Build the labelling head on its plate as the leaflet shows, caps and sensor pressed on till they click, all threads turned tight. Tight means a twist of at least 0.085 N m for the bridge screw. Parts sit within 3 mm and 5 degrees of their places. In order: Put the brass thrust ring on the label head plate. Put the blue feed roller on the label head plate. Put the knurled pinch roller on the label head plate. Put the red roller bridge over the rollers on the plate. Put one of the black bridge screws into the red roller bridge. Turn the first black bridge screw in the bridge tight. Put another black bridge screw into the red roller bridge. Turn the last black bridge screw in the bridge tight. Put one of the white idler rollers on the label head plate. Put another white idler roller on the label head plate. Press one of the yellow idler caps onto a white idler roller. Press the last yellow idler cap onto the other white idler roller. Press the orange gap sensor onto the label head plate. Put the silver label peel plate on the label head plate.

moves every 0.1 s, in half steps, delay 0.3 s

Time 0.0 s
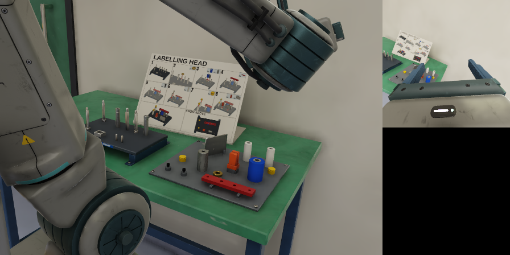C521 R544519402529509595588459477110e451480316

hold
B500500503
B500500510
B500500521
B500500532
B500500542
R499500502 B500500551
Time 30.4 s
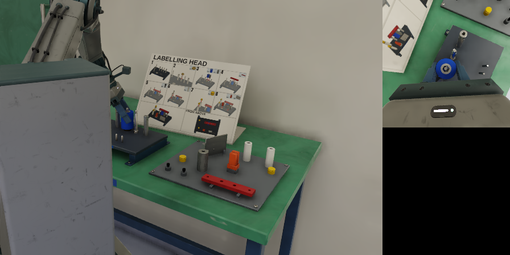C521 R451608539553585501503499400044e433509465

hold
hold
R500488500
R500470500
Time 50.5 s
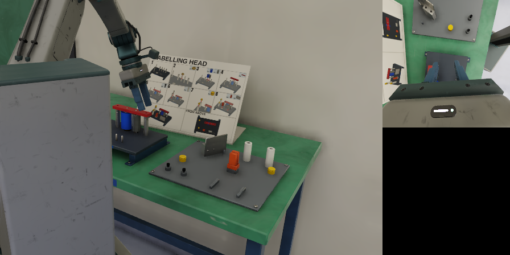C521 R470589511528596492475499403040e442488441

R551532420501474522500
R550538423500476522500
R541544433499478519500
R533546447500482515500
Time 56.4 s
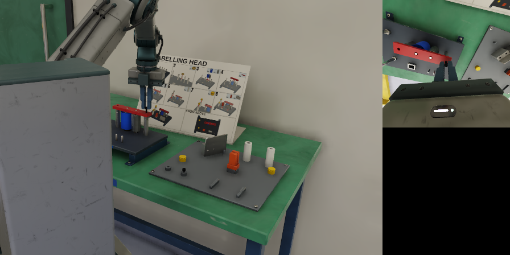C521 R466594529499600499599500487008e468503447

R500504500
R500508500
R498508499
R500506500
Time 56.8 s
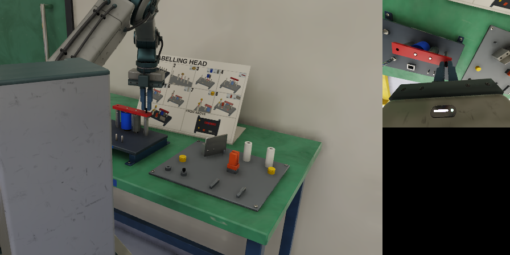C521 R466594529499600499599500487008e468503447

R500504500
R500506500500508500500
R500506500500548500500
R500506500500594500500
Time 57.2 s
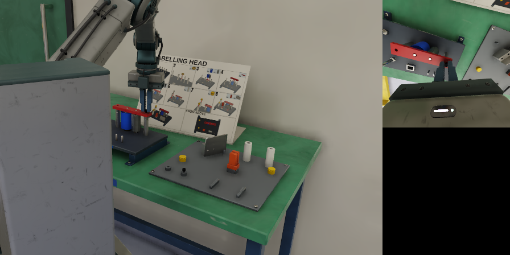C521 R466596528500600499599500486008e468503447

R500506500500618500500
R500506500500624500500
R500506500500624500500
R500506500500624500500
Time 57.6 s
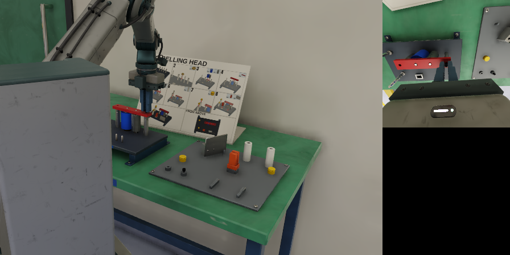C521 R466596528499600499577500436008e463501448

R500506500500624500500
R500504500500624500500
R500504500500624500500
R500504500498626499500
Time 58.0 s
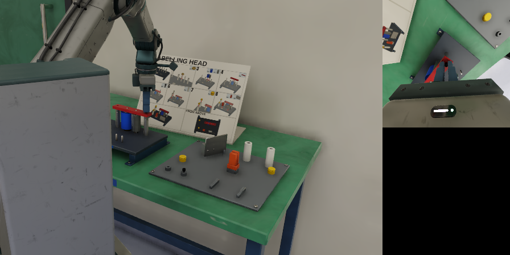C521 R466596528500600500499500400008e456499449

R500504500498626499500
R500504500500624500500
R500504500500624500500
R500504500500624500500e475502509
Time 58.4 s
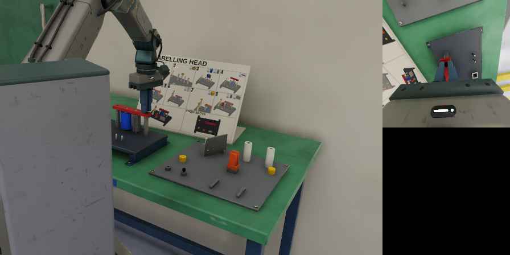C521 R466596528500600499421500439008e448498452

R500504500500624500500
R500504500500624500500
R500504500500624500500
R500504500500624500500
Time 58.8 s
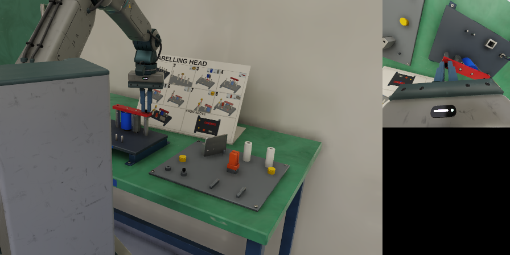C521 R467596528500600499403500523008e442498453

R500504500500624500500
R500504500500624500500
R500504500500624500500
R500504500500624500500
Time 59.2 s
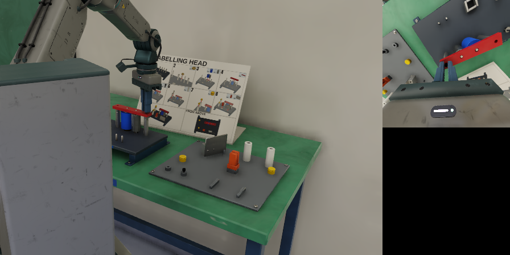C521 R467595528500600499457501590008e436499455

R500504500500626500500
R500504500500626500500
R500504500500624500500
R500504500500624500500
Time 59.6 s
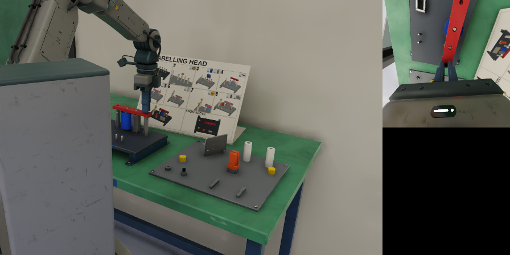C521 R467595528500600499533501594008e431500457

R500504500498624499500
R500504500498616499500
R500500500500574500500
R500498500500530500500
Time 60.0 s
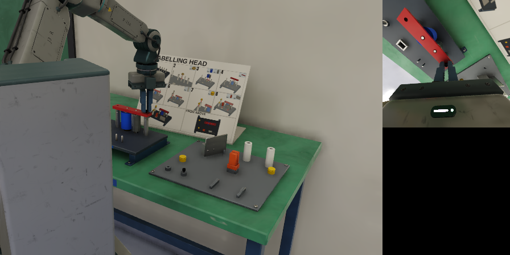C521 R467595529500600500597500523008e422503461

R500496500
hold
hold
R500496500501500498510
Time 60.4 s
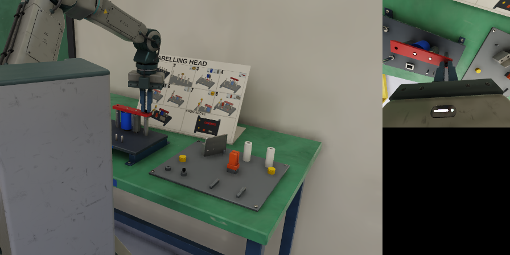C521 R467595529500600499599500490008e419505462

hold
hold
hold
R501502498500474500500
R501502498500428500500
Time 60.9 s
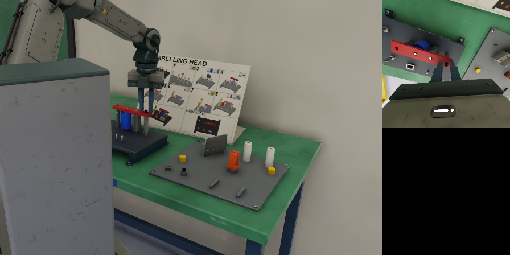C521 R467595529501600500599499490018e419504462

R500500500500396500500
R500498500500384500500
R500500500500382500500
R500500500500382500500
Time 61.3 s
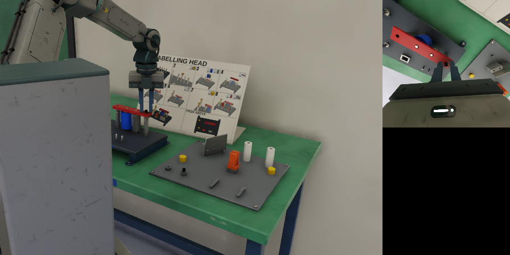C521 R467595528501600500595500533018e422502460

R500500500498382499500e538488488
R500500500498382499500
R500498500499382502500
R500500500499382502500
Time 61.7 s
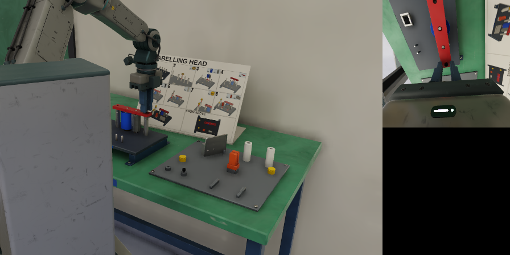C521 R467595528501600499537501593018e429500458

R500500500500382500500
R500500500500382500500
R498498499500382500500
R500500500500382500500
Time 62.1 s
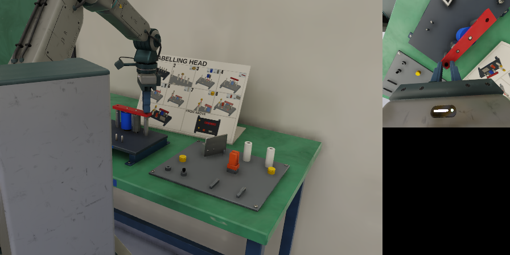C521 R467595528500600499464501593018e435499456

R500500500500382500500
R500500500500382500500
R500500500500382500500
R500500500498382499500
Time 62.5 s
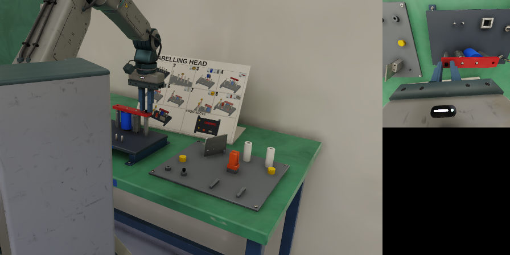C521 R467595528500600499406501533018e440498454

R500500500498382499500
R500500500500382500500
R501500498500384500500e537504490
R501500498500384500500
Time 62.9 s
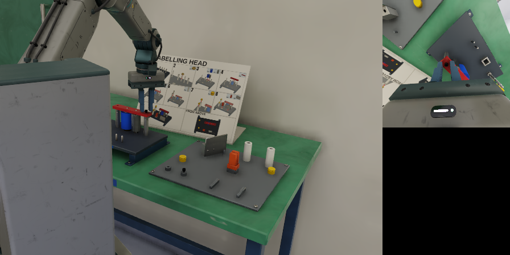C521 R467595529500600499413500450018e446498452

R500500500500382500500
R500500500500382500500
R500500500500408500500
R500500500500454500500
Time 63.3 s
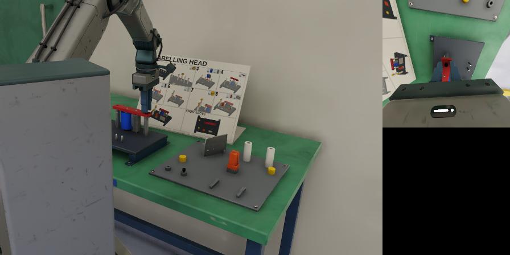C521 R467595528500600499491499400018e455499449

hold
hold
R500500500500500500500
hold
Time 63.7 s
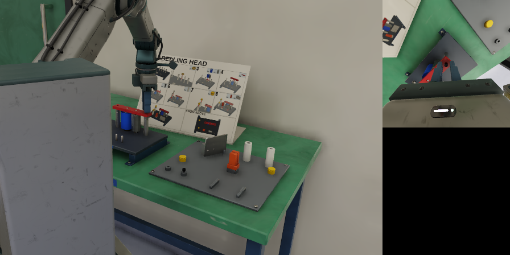C521 R466595528500600499533499406018e458499449

hold
R500500500500500500482
hold
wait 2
R500500500500526500500
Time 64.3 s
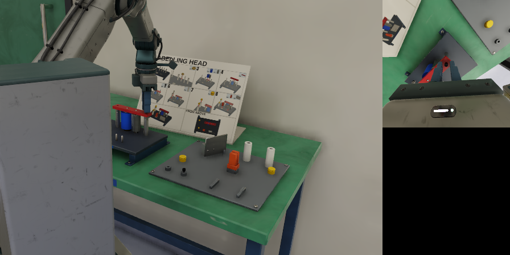C521 R466595529500600499533499406008e458500449

R500500500500572500500
R500500500500608500500
R500500500500620500500
R500500500500620500500
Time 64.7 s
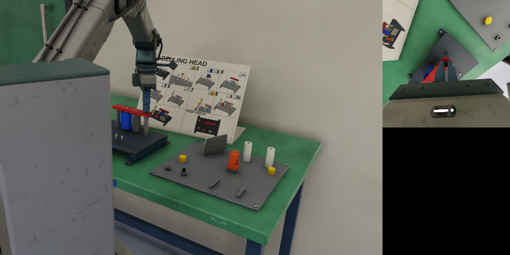C521 R466595528500600499520499402008e458499449

R500500500500620500500
R500500500500620500500
R500500500500620500500
R500500500500620500500
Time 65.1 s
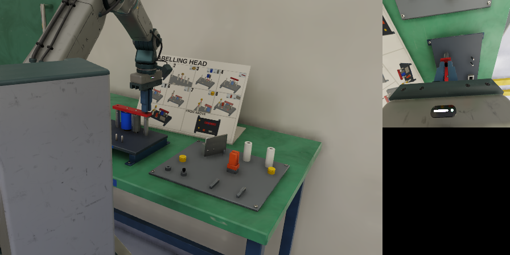C521 R467595528500600499431499428008e449498451

R500500500501620498500
R500500500501620498500
R500500500500618500500
R500500500500618500500e477504508
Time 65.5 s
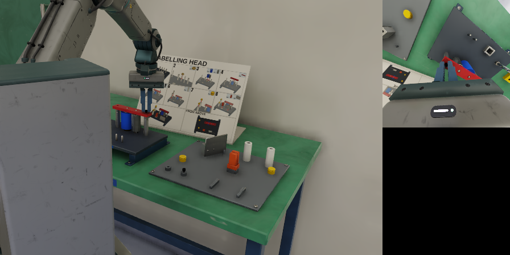C521 R467595528500600499400500507008e443498453

R500500500500620500500
R500500500500620500500
R500500500500620500500
R500500500500620500500
